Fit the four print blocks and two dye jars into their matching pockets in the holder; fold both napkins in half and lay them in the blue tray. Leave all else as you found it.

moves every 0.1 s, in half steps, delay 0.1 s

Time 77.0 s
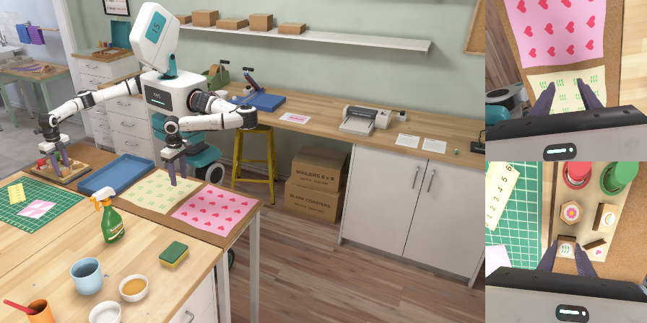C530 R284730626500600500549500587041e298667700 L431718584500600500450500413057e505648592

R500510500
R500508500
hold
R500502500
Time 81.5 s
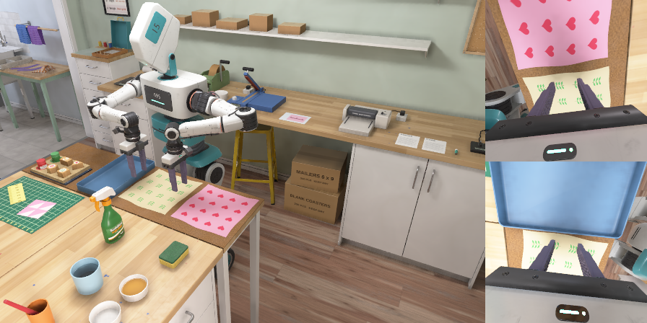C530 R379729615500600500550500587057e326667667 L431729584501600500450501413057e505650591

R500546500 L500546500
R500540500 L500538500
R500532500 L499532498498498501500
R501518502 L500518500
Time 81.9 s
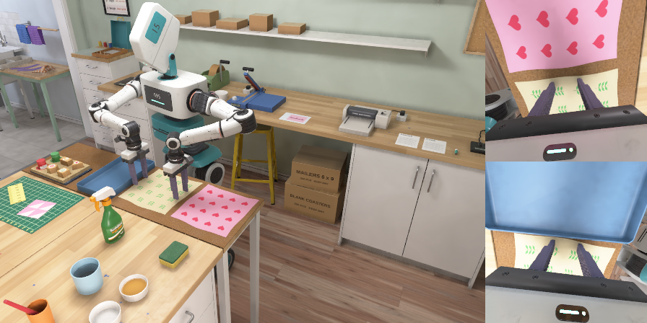C530 R379738615500600501550499587057e327671668 L431738584500600500450500413057e503651590

R500506500 L500506500
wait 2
L500500500
R500504500 L500504500
R500508500 L500506500
L500506500
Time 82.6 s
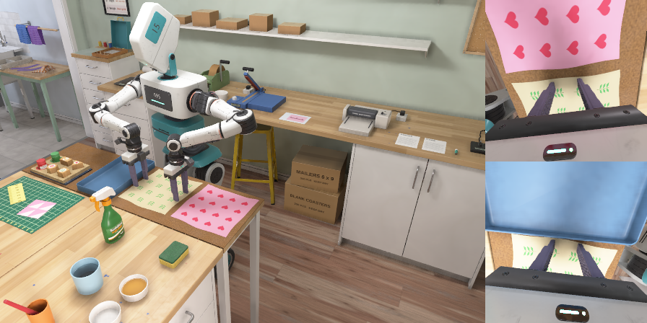C530 R379739615500600500550500587057e327672668 L431738584500600500451500413057e503651590

hold
R500508500
R500508500500500500490 L500508500501500502490
R498508501500500500490 L498508501501500502490
R498508501500500500490 L498506501500500500490
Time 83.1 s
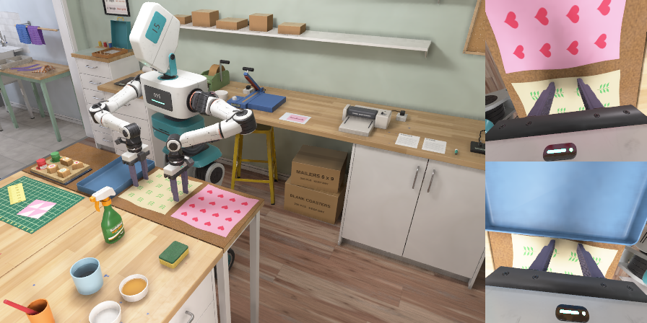C530 R379739615500600500549500587057e327672668 L431739584500600500451500413057e503652590

hold
R500508500 L500506500500500500490
L500506500501500502490
R498508501 L500506500501500502490
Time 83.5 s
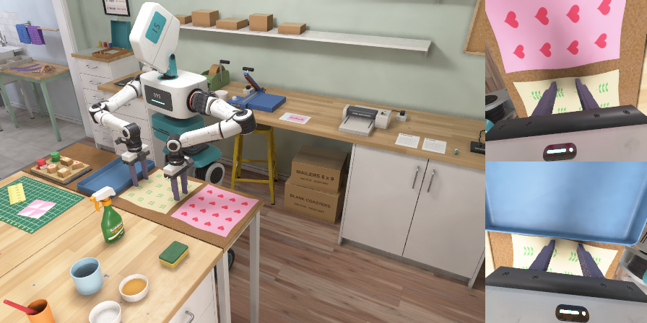C530 R380739615500600500550500587055e327672668 L431739585500600500451500413048e503652590

R498508501501500502490 L500506500500500500490
R499508498501500502490
R499508498500500500490 L500508497500500500490
L500508497500500500490
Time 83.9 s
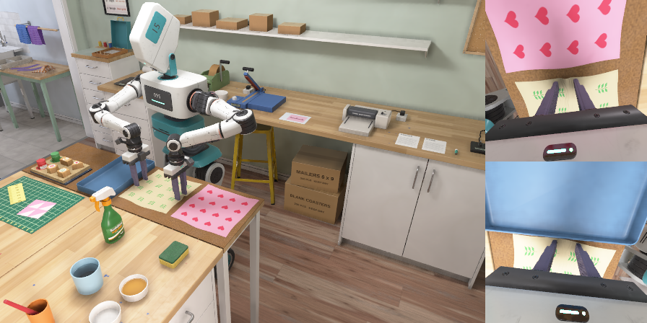C530 R380739615500600500549500587047e327672668 L431739585500600500451500413038e503652590

L500508497500500500490
R499508498501500502490
R499508498501500502490 L502508499500500500490
R499506498500500500490 L502508499500500500490
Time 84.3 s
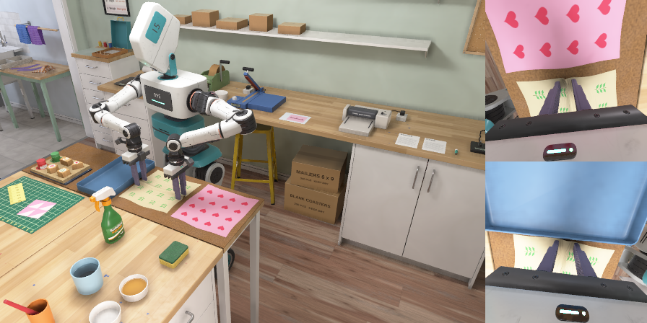C530 R380739615500600500549500587038e327672668 L431739585500600500451500413029e503652590

L502508499500500500490
hold
L500508497500500500490
R500508500500500500490 L500508497500500500490
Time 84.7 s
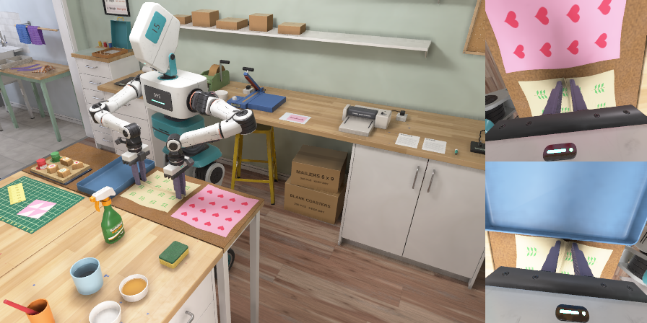C530 R380739615500600500549500587028e327672668 L431739585500600500451500413019e503652590

R500508500500500500490 L500508497500500500491
R500508500500500500491 L502508499500500500495
R499508498503500500491 L502508499500500500495
R499508498503500500495
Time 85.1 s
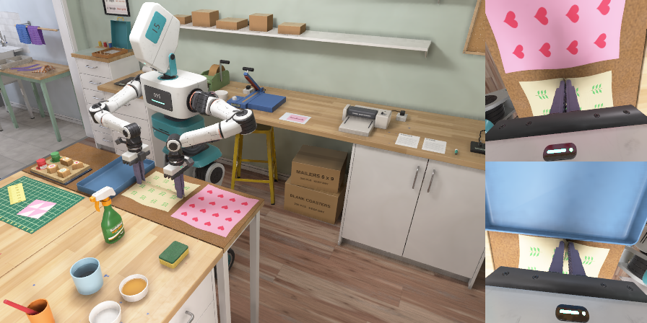C530 R380739615500600500549500587010e327672668 L431739584500600499451499413003e503652590

R499508498500500500495
hold
hold
R500488503500502500500 L502488499502502499500
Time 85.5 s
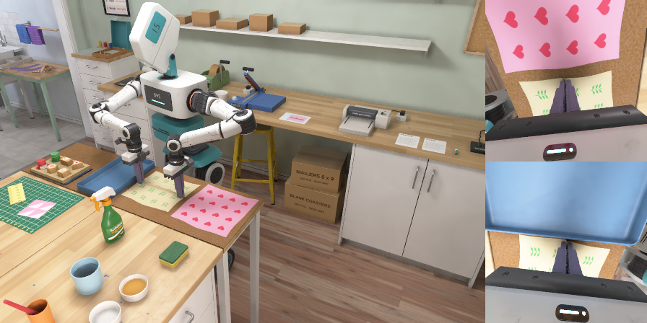C530 R379739614500600500549500587003e327672668 L431739584500600499451499413003e503652590

R502466506500504500500 L500466497502504499500
R504438507500508500500 L496440493500508500500
R505422509500510500500 L496422493500508500500
R504414507501510502500 L495412491500508500500
